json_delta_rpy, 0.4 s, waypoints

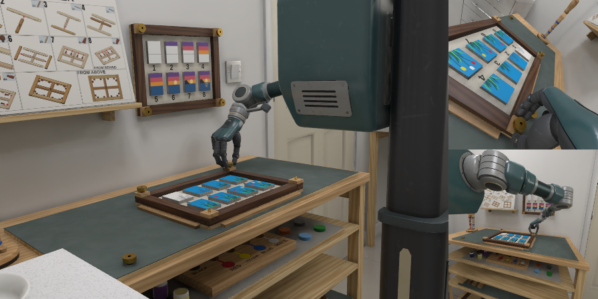R 568 -244 65, 0 0 -100, 2 100 0, 29, tips 15 25 125, 23 69 126, 6 68 125, -10 40 66, -22 39 59. Base. Camera -318 698 357, 68 -71 -19, -73 -69 -4

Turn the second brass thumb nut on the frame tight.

{"arm": {"position": {"x": -0.2, "y": 0.1, "z": -0.4}, "rotation": {"roll": -0.4, "pitch": -0.3, "yaw": 42.7}, "thumb": {"thumb_x": 0.0, "thumb_y": -0.1, "thumb_z": 0.0}, "index": {"index_x": 0.9, "index_y": 0.1, "index_z": 0.0}, "middle": {"middle_x": 0.0, "middle_y": 0.1, "middle_z": 0.0}, "ring": {"ring_x": 0.0, "ring_y": 0.0, "ring_z": 0.2}, "little": {"little_x": 0.2, "little_y": 0.0, "little_z": 0.0}}, "base": {"forward": 0.0, "left": 0.9, "turn_left": 0.0}}
